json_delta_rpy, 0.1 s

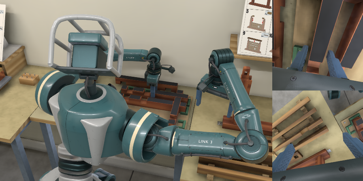R 310 -333 233, 0 0 -100, 0 100 0, 110. L 495 44 39, 0 0 -100, -94 -34 0, 43. Base. Camera -558 -625 948, 65 48 -58, 58 -81 -2

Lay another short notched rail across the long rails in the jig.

{"left": {"position": {"x": -1.0, "y": 1.8, "z": 8.6}, "rotation": {"roll": 0.0, "pitch": 0.0, "yaw": 0.5}}}
